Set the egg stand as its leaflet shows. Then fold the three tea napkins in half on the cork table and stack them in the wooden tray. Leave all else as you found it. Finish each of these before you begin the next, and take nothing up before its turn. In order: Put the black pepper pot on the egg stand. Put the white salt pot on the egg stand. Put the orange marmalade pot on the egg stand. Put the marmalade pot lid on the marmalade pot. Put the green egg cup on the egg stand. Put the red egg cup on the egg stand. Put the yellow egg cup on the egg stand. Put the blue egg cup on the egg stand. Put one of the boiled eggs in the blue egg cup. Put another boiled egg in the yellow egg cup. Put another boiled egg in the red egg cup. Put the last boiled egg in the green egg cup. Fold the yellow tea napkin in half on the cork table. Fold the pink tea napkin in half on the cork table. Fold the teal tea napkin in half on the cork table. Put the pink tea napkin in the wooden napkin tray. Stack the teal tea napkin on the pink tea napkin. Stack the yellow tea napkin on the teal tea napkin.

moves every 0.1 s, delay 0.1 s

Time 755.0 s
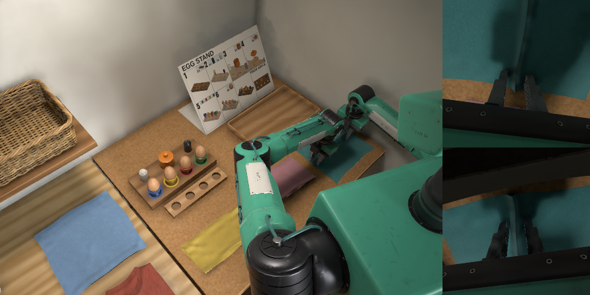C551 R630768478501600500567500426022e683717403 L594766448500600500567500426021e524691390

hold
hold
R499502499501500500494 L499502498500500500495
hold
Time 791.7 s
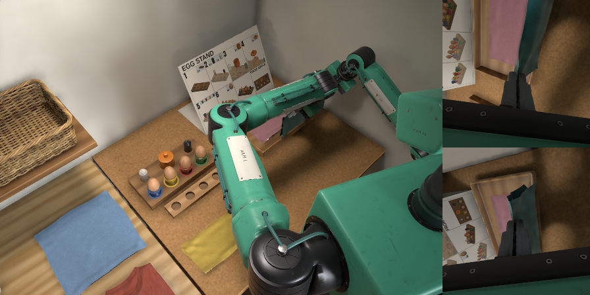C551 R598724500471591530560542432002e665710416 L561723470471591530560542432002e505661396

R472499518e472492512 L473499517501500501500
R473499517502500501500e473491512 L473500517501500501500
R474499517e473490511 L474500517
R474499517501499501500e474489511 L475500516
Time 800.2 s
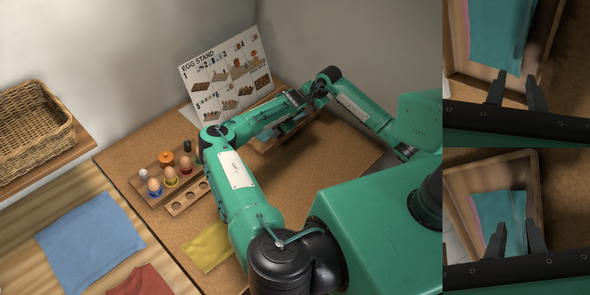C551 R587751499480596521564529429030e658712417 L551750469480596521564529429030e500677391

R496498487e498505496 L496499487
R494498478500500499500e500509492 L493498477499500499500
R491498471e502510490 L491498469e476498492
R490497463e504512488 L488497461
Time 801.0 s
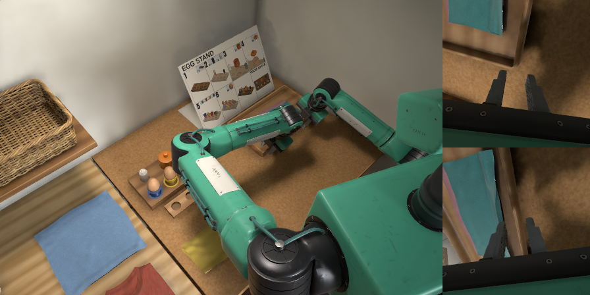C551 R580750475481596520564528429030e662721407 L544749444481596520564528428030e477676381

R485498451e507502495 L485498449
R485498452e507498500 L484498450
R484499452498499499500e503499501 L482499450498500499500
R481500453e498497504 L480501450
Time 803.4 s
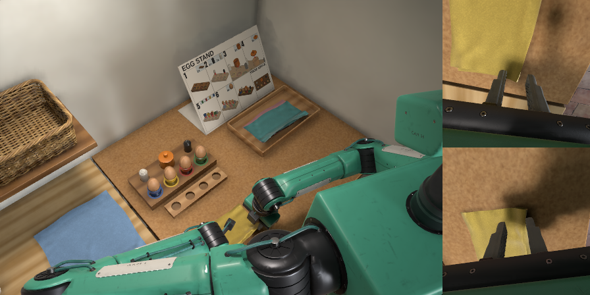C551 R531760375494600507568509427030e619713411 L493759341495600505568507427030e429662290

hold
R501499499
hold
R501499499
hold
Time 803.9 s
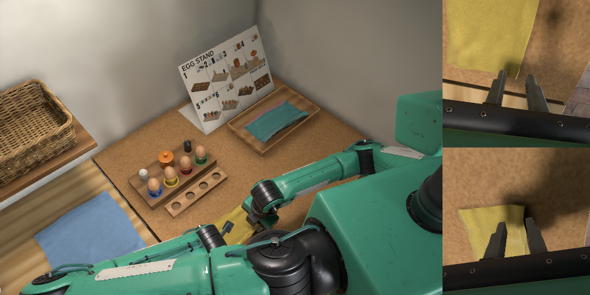C551 R531760374494600507568509427030e618713411 L492759340496600505568507427030e429661289

R502499500
R503500501 L502499500
hold
L502499500
hold
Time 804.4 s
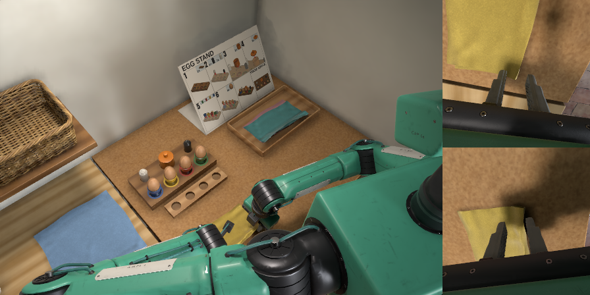C551 R531760375494600507568509427030e618713411 L493759340496600505568507427030e429661289

hold
R501504499499501500500 L501504502500501500500
R501509498499501499500 L501508504
R501512498499501499500 L502511505500502501500
R500512498499502499500 L502510505
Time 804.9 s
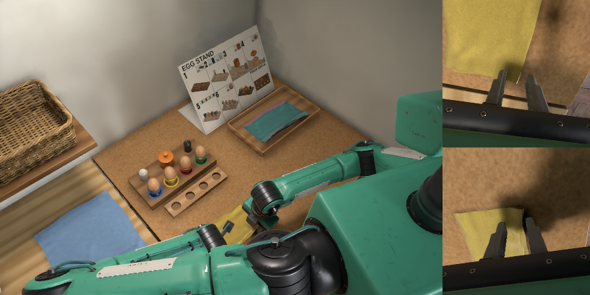C551 R531763374495600506568508427030e619714410 L493762342496600505567506426030e429662291

R501509499 L501508503500501500500
R501506499 L501506500
R501504499 L502504499
R501503499 L501503499
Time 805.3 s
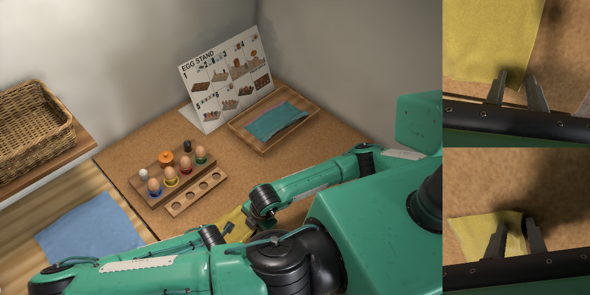C551 R531767374496600505566506426030e619715409 L493765343496600505566506425030e429665294

R501502500
hold
hold
R501502500501500501496 L501501500500500500496
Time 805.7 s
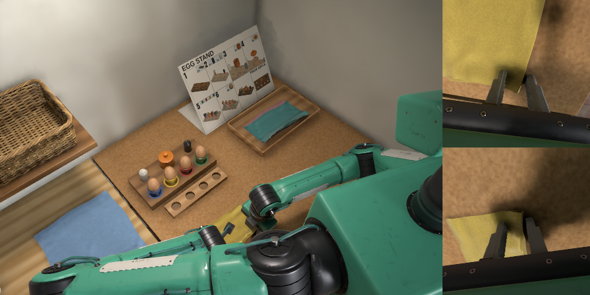C551 R531767374496600505566506426030e619715409 L493766343495600505566507425030e429665294

R501501500501500501491 L501502500500500500491
hold
R500501501500500500500 L499502502
R500501501500500500493 L499502502500500501492
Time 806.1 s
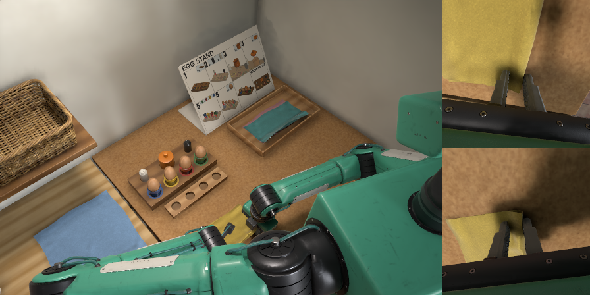C551 R531767374496600505567507426022e619715409 L493766342496600504566506425022e430665294

R499501502
hold
L500502500501500500503
R500501501501500501496 L500502500500500500497
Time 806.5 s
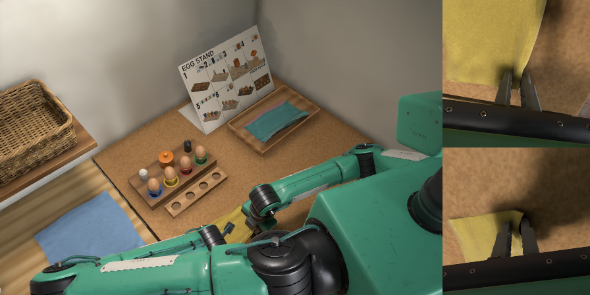C551 R531767374496600505567506426015e618715409 L493766343495600504566507425014e429665295

L500502501500500500500
hold
R501501500500500500500
R501501500500500500494 L500502500500500500494
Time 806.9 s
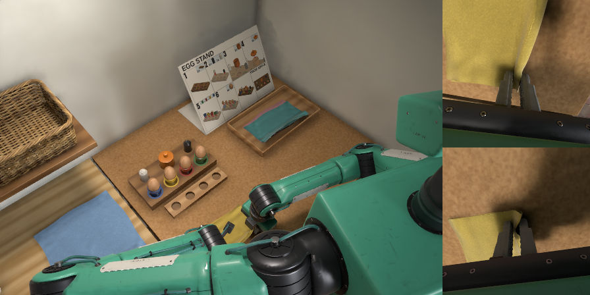C551 R531767374495600505567507426011e618715409 L493766343495600504566507425012e429665295

R500501501500500500494 L500502500500500500494
hold
hold
L499502501
L499502501500500500490
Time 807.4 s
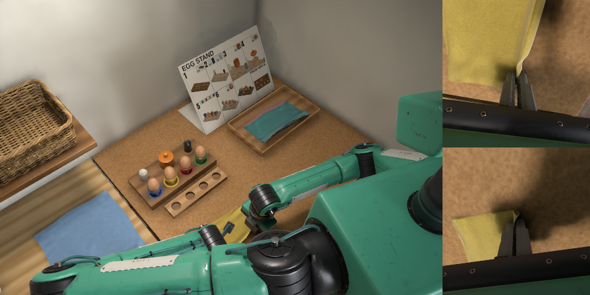C551 R531767374496600505567507426003e618715409 L493766343495600504566506425005e429665295

hold
hold
hold
hold
hold
hold
L500502500
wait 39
R500497501 L499498501501500501500
R499493502501500501500 L498494503
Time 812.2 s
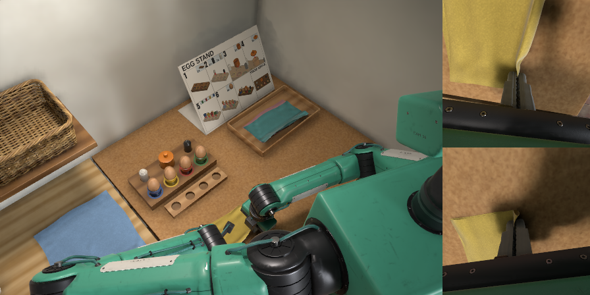C551 R531767374496600505567507426003e618715409 L493766343495600504566506425002e429665295

R498489503 L497490503501500501500
R498487503501500502500 L498487503502500501500
R498485503502500502500 L498485503502500502500
R498484504502500502500 L498484504502500502500
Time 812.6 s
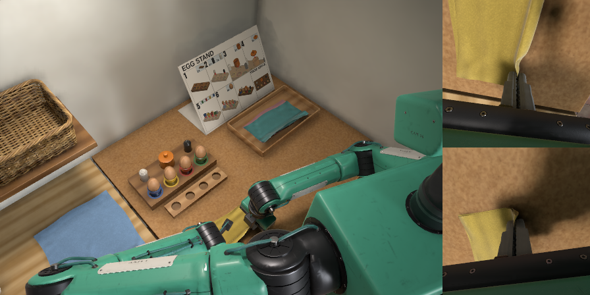C551 R529763376494600506566509426003e617713411 L491762345494600507566509426002e429663292

R496483505502500502500 L497483506502500502500
R496483506502500502500 L496483507502500502500
R495482507502500502500e495495503 L496482507502500502500
R495481507502500502500 L495481508502500502500
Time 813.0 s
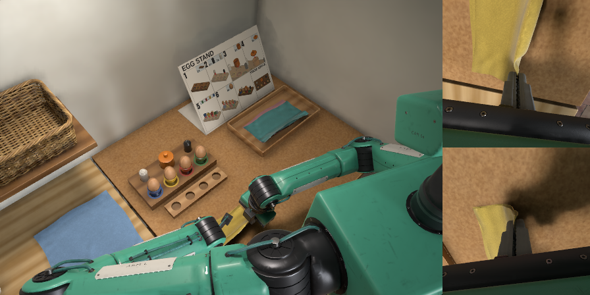C551 R528757378491599509566512426003e616711413 L489756347491599509566512426002e429661290

R494479508502500502500 L494479509502500502500
R493478511503500502500 L494478511502500502500
R493477514503500502500 L493477513502500503500
R494477514503500503500 L493477515503500503500
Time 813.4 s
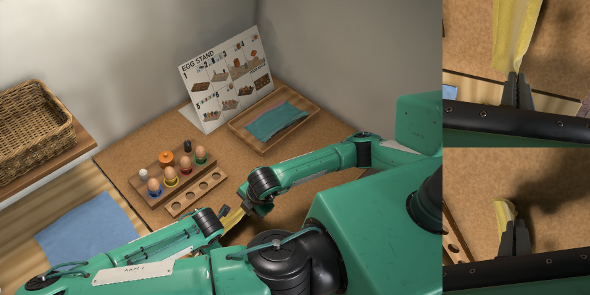C551 R525748382489599512566517427003e614707415 L487748351489599512566516426002e429658288

R494476516503500503500 L494477516503501503500
R494477518502500503500 L494477518503500503500
R494478519502500502500 L494479519503500503500
R495480520503500502500e499490506 L495481520503500503500e499494510
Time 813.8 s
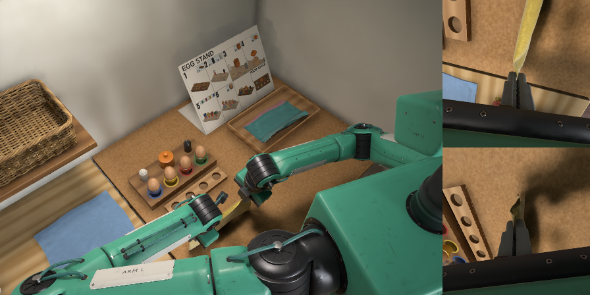C551 R521739389485598516565522427003e613702418 L483738358485598516565522427002e429655288

R496482521503500503500 L496483521503500503500
R497485522503500503500 L497484522503500503500
R500486525503500503500 L500486525503500503500
R503486528503500503500 L503487528503500503500
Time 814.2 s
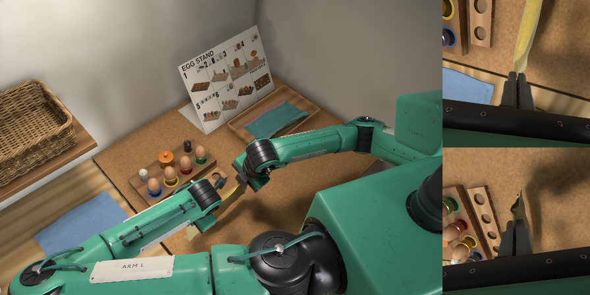C551 R519732398481596519564527428003e614697422 L481731367481596519564527428002e428654293

R506487532503500503500 L506487532503500503500
R508488534503500502500 L509488534503500502500
R510489535503500502500 L510489535503499502500e503499539
R512490535503499503500 L511491535503500503500
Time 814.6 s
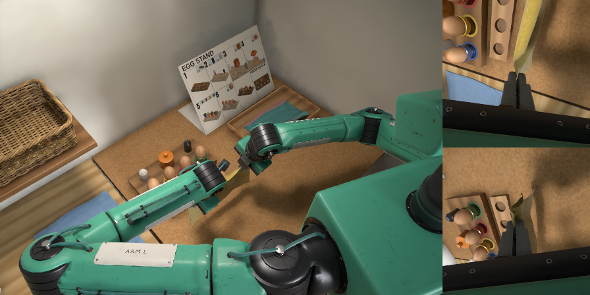C551 R520727411478595523563532429003e619693426 L482726380478595523563532429002e428655306

R513492535503499503500 L513492535503500503500
R514494534502500502500 L514494535502500502500
R514495533502500502500 L514496533502500502500
R515497533502500502500 L515498532502500502500
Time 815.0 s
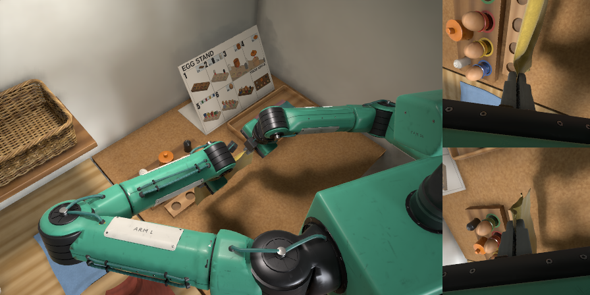C551 R525724426475593526563536431003e628689430 L487723395474593526562536431002e431655323

R516498532502500502500e521499503 L516498532502500502500
R517498532502500501500 L518498532502500502500
R519498531502500501500 L519498532502500501500e515499535
R520498532502500502500 L519498531502500501500
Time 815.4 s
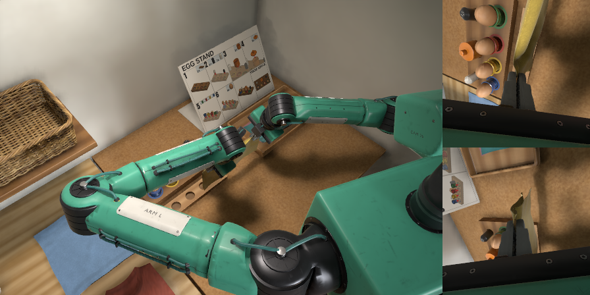C551 R531723440473592528562540432003e637688432 L493722409472592528561539431002e436656338

R520499532 L519498531502500501500
R519499531501500501500 L520499531502500501500
R518498531501500501500 L519499532502500501500
R518498532 L518499532
